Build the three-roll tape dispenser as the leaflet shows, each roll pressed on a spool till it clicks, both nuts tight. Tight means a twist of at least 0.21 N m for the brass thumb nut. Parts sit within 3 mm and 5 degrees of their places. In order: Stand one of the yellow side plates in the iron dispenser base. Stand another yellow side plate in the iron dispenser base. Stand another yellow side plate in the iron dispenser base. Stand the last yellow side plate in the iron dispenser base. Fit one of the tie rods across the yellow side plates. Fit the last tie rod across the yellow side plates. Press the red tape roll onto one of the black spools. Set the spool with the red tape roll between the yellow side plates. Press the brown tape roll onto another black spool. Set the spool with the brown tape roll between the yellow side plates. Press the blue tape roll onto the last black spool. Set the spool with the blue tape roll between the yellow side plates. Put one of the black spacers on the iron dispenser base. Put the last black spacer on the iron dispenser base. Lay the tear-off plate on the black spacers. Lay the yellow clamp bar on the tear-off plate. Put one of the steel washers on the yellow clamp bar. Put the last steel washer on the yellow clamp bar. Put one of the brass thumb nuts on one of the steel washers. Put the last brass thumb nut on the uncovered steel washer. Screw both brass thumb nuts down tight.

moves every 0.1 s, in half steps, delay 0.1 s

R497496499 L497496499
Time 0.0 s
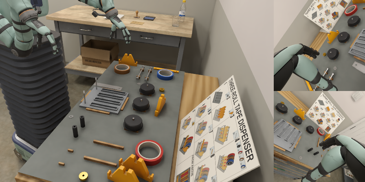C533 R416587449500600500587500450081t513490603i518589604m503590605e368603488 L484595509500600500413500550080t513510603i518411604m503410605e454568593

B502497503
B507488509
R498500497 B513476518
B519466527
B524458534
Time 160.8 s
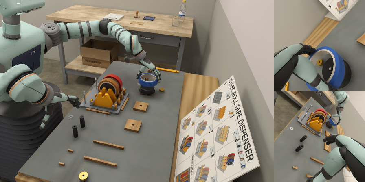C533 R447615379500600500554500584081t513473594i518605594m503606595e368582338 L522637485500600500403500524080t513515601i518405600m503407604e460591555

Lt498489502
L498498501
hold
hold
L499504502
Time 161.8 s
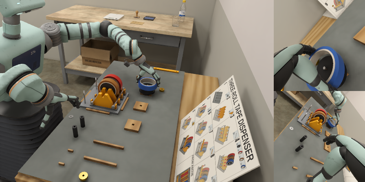C533 R447615379500600500554500584081t513473594i518605594m503606595e367582338 L523643484501600500403501525080t513514601i518405600m504407604e460594555

L498508501
L499510502
L497518503
L499528502
L498522501
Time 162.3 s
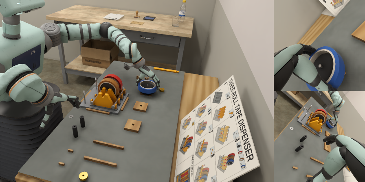C533 R447615379500600500554500584081t513473594i518605594m503606595e367582338 L523647484501600500403501525080t512514601i518406600m504407604e460597555

L498512501
L497510503
L499514502
L499518502
R501498502 L499522502t500492502
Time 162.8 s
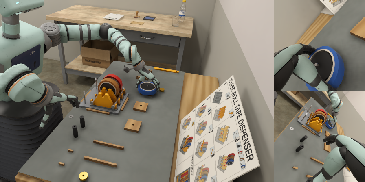C533 R446615379500600500554500584081t513473594i518605594m503606595e368582338 L523650484502600499403502525080t512514601i518405600m504407604e461599554

Lt501488503m500508501
hold
hold
L499506502t500494502i500504502m500504501
L499494502t499500500i500501500m500500501
L499492502t500501500i500499500m500499500
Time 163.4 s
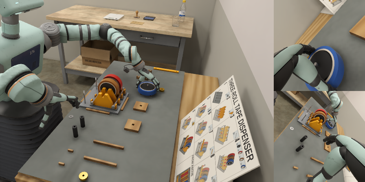C533 R447615379500600500554500584081t513473594i518605594m503606595e368582338 L522650484501600500403501525080t512514601i518404600m503406603e461599554

L499492502498500501500t500502499i500499499m500499499
L497492503485500505500t499502499i500498498m500498498
L497492505471498509500t500503499i500497498m500497498
L498494507465498510500t504509494i500490493m500489492
L498498507465500510500t501510494m500489492
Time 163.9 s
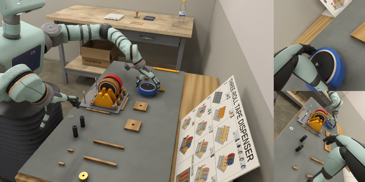C533 R447615379500600500554500584081t513473594i518605594m503606595e367582338 L522649484497599489403500524080t512517600i518402598m503404602e459599557

L498500507466500512500t499508494i500494496
L498498507464500513500t498504496i500499499e487512520
L498498507464500511500m500499499
L497500505465500510500
L497500505465500510500
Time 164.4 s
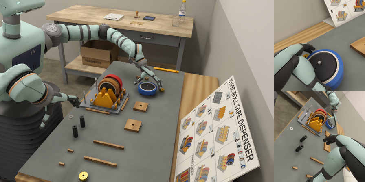C533 R447615379500600500554500584081t513473594i518605594m503606595e367582338 L522649484487589457403498524080t512527593i518394593m503393594e455603565

L497500505467500510500
L497500505479498506500
L496500501
hold
L498498499
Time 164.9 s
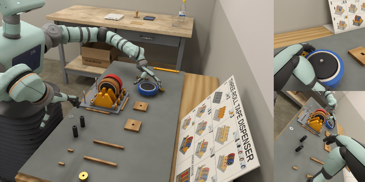C533 R447615379500600500554500584081t513473594i518605594m503606595e367582338 L522649485482577438403496524080t512528593i518394593m503393594e452608568

hold
L498498501
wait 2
Lt500495503i500503503m500505504
hold
Li500504503m500505504
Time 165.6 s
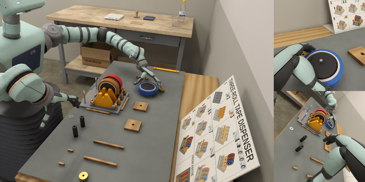C533 R447615379500600500554500584081t513473594i518605594m503606595e367582338 L522649485482577438403496524080t512526594i518395594m503395596e452608568

Lt500498502i500505504m500506504
Li500505503m500506503
Lt500499501i500505503m500506503
Lt500498501i500501500m500505503
Lt500497502m500505503
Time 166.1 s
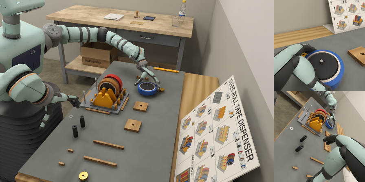C533 R447615379500600500554500584081t513473594i518605594m503606595e367582338 L522649485482577438403496524080t512522597i518401598m503403601e452608568

Lt500496502m500499499
Lt500496503m500499499
Li500499499
Lt500497502
Li500499499
Lt500497502i500498499
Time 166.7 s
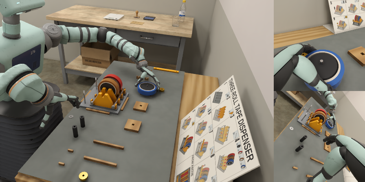C533 R447615379500600500554500584081t513473594i518605594m503606595e367582338 L522649485482577438403496524080t512517600i518400597m503403601e452608568

Li500498499
Lt501497501i500498499
Lt500493502i500502501m500503501
Lt500492502
Lt499492502i500504502m500505501
hold
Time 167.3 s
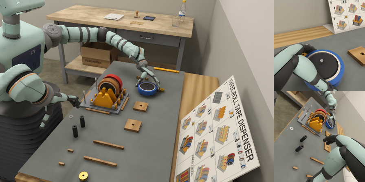C533 R447615379500600500554500584081t513473594i518605594m503606595e367582338 L522649485482577438403496524080t513512602i518400597m503403601e452608568

Lt499493502i500503502m500506502
Lt500492502i500503502m500506502
Lt500491503i500504502m500507502
Lt500490503
L498496501t500489503i500505502
L498490501
L498482501t500487503i499505502m500508502
L496468501t500486503i499506502m500509502
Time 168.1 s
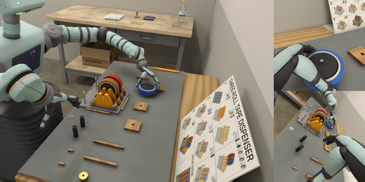C533 R447615379500600500554500584081t513473594i518605594m503606595e367582338 L522649485482577438403496524080t512511602i518402598m503403601e452608568

L496454501
L498458501
L498478501
L498492501
hold
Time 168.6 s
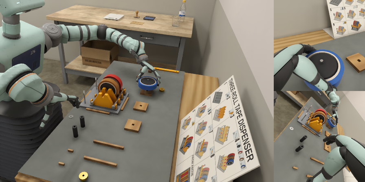C533 R447615379500600500554500584081t513473594i518605594m503606595e367582338 L522641485482577439403496524080t512510602i517402598m503403602e452604568

hold
L493492492506502498500
L490488482516502497500
L486482475524502495500
L484478467529502493500
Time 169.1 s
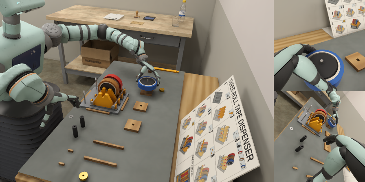C533 R447615379500600500554501584081t513473594i518605594m503606595e367582338 L521640483482580443403496525080t512510602i517402598m503403602e454602567

L483476463536502494500
L482476461538502493500
L482474461535502492500
L482476461535502492500
L480476462537502491500
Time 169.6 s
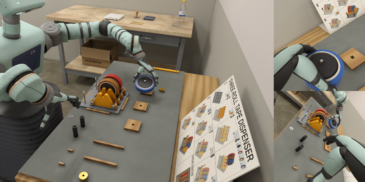C533 R447615379500600500554501584081t513473594i518605594m503606595e367582338 L517635474487595471403494525080t512510602i517402598m503403602e460593556

L482476460538502493500
L482478460536504494500
L480478460536504494500
L480478462537502491500t499487503i501506503m501509502
L482480461535502492500
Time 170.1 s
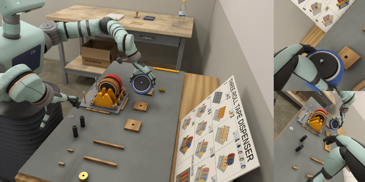C533 R447615379499600500554501584081t513473594i518605594m503606595e367582338 L513630464493600506404492525080t512510602i517402598m503403602e464585537

L482480461536502494500
L480480462536502494500
L480480462536502494500
L480480462538504493500
L480480462537504491500
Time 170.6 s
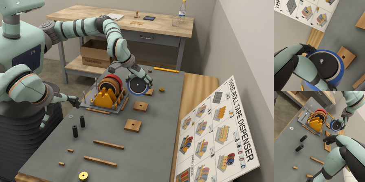C533 R447615379499600500554501584081t513473594i518605594m503606595e367582338 L508625454500592539403490523080t512511602i518402598m504403602e463577514

L481482464535502492500
L481484464536502494500
L475482466534504494500
L451484477529504493500
L426488491525502493500
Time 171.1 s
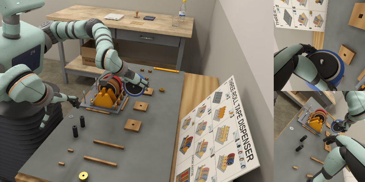C533 R447615379499600500554501584081t513473594i518605594m503606595e367582338 L504621444506573568403488522080t512511602i519402598m504403602e455576491

L407490509513500496500
L398492522
L406496528501500502500
L419496524t501487503m499509502
L441496518
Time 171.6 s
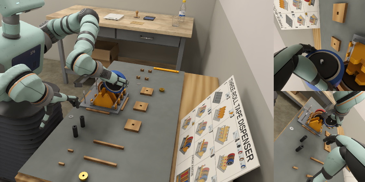C533 R447615379500600500554500584081t513473594i518605594m503606595e367582338 L480619446511564576403489523080t512511602i519402598m504403602e450564489

L462498511
L479498508
hold
L497496503500498500500
hold
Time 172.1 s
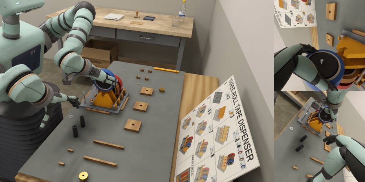C533 R447615379500600500554500584081t513473594i518605594m503606595e368582338 L471619448510564576403488522080t513511602i518402598m503404602e447558490

hold
Lt498487503i499505502m500509502
hold
L499498504
hold
L499498504
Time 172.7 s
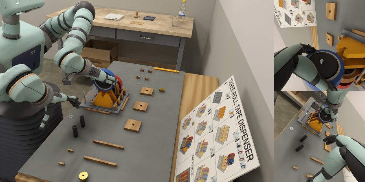C533 R447615379500600500554500584081t513473594i518605594m503606595e368582338 L471619448509564576403488522080t512511602i518402598m503404602e446558489

hold
hold
hold
L498500501
L498504501
L498512501
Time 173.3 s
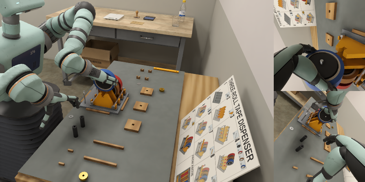C533 R447615379500600500554500584081t513473594i518605594m503606595e368582338 L471620448509564576403488522080t512511602i518402598m503404602e447558489

L499518502
L499526502
L499534502
L499542502
L499544502
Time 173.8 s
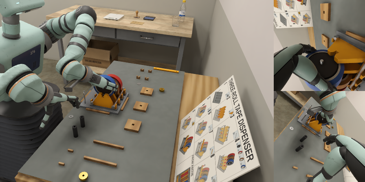C533 R447615379500600500554500584081t513473594i518605594m503606595e368582338 L471627448509564576403488522080t512511602i518402598m503404602e448562488

L497538503e513536494
L497528503
L499516502
L499506504
hold
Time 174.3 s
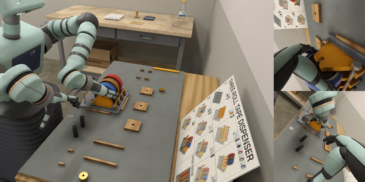C533 R447615379500600500554500584081t513473594i518605594m503606595e368582338 L471637448509564576403488522080t512511602i518402598m503404602e450569486

L499500502
hold
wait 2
Rt500502501i500498502m500499501
Rt500506504i501493505m501495504
Rt502511507i502488508m501490507
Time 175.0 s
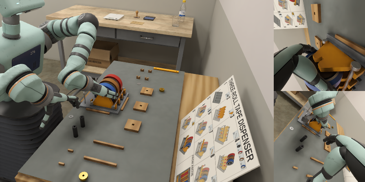C533 R447615379500600500554500584081t513473594i518605595m503606595e368582338 L471637448509564576403488522080t511511602i517402598m503403602e450569486

Rt499514508i502488507m502486509
Rt500511506i501489506m501488507
Rt501507504i500494503
hold
Rt500501501
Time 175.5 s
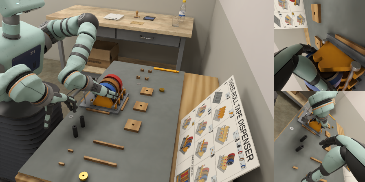C533 R447615379500600500554500584081t513488603i520590604m505591605e368582338 L471637448509564576403488522080t511511602i517402598m503403602e450569486

hold
Rt499501500i500497501m500498500 Lt501489503i501504502
R500506513500502500500t499507501i500490501m500493500 Lt500495501i500502501m500504501
R501520525500506500500t500512501i500485501m500487500 Lt500501500i500499500m500499500
R506538540500512500500t500513501i500487500m500487500 Lt500501499i500499499m500499499
R508552554500516500500i500489500m500488500 Lt500501499i500498498m500498498
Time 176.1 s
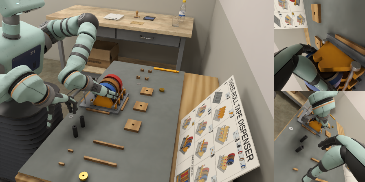C533 R447618381499600500556501583076t513494604i520580606m505583605e368583338 L471637448509564576403488522080t511512602i517401598m503403602e450569486

R508558562501516498500t500507499i500488500m500488500 Lt499502499i500498498m500498498
R507560565501516498500t500504498i500493500m500488500 Lt500504498i500496497m500496497
R506550555500516500500t500508499i500495500m500495500 Lt501511494i500492495m500493495
R504536541500512500500t500511500i500497500m500495500 Lt500510494i500494496
R501520525t500503500m500499500 Lt499508495i500497498
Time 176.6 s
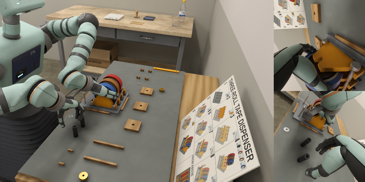C533 R450634396499600500568501574047t513507604i520566605m505566605e375589337 L471637448509564576403488522080t511517600i518397595m503398598e450569486

R499506511501502498500i500499500m501500500 Lt501505496i500501501
Rt500503500i500499500m500498500e502498501 L497486503
R499496502t500506500i500498500 L497472503
Rt500501500i500499500m500499500 L499454502
Rt500501500 L499436502
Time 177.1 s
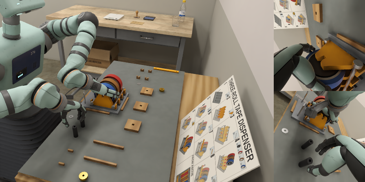C533 R450637399500600501570499572037t513514604i520563605m505564605e376590338 L471635449509564576403488522080t512526593i518394594m503394595e450567486

Rt500501500m500499500 L500432513496504501500
Rm500499500 L502438529492510502500e514470554
L503456545487518504500e530484581
R499498504498500501500 L505478559482524503500e540502601
L507490565481528506500
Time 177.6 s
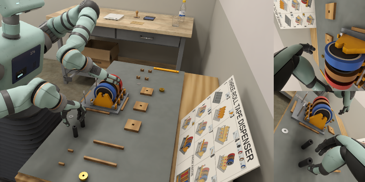C533 R450637399500600501570499572034t513516604i520562605m505563605e377590338 L472620454514569571406488530080t512526593i518395594m503394595e451558499

L507492567481528508500
L507494567481528508500
L507494565482528510500
L507494565483528511500
L509492566483528511500
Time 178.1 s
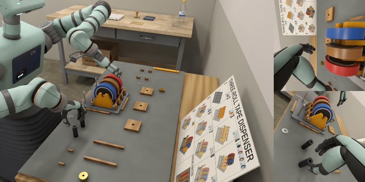C533 R450637399500600500570500572034t513516604i520562605m505563605e377590338 L475618470526582551419491557080t512526593i518395594m503394595e459565534

L509492566483528511500
L509494566485528513500
L509494566486528515500
R498496501 L509494566486528515500
L509494564486528515500
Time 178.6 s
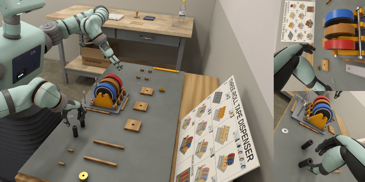C533 R450637400500600500570500572034t513516604i520562605m505563605e377590338 L477617488527592529439493579080t512526593i518395594m503394595e450577568

L509494564488528516500
L511492564489528518500
L511492564489528518500
L511494564491530517500
L512494561491530519500
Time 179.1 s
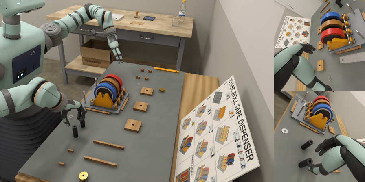C533 R450637400500600500570500572034t513516604i520562605m505563605e377590338 L480616505518598511463496593080t512526593i518395594m503394595e431578586

L511494559493528519500
L509494558495526518500
L506494548494522516500
L504496534495518512500
L502498520498512507500
